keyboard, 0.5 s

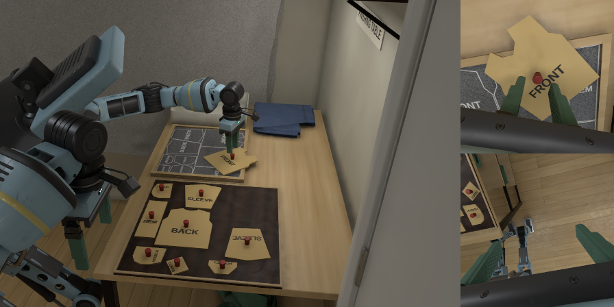R -228 513 564, 0 100 0, -7 0 -100, 110. L 32 740 1317, 4 100 -1, -46 1 -89, 36. Base. Camera 809, 2 50 86, 100 -3 0

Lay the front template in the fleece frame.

L> d2 f31 q1 l1 x36
